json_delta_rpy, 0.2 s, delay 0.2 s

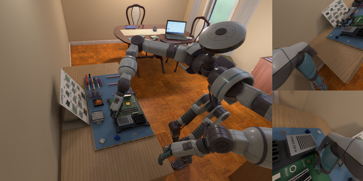R 725 -91 53, -1 0 -100, 77 64 -1, 3, tips 24 40 133, 27 74 135, 9 54 92. L 557 415 237, -1 1 -100, -94 34 1, 119, tips 22 14 152, 30 -130 154, 6 -130 154. Base. Camera 918 674 949, -31 -72 -63, -94 33 9

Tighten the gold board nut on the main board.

{"right": {"position": {"x": -0.4, "y": -0.4, "z": -1.1}, "rotation": {"roll": -0.1, "pitch": 0.3, "yaw": -9.1}, "grip": 0.00, "thumb": {"thumb_x": -0.2, "thumb_y": 1.5, "thumb_z": 0.5}, "middle": {"middle_x": 0.0, "middle_y": 0.1, "middle_z": -1.5}}}
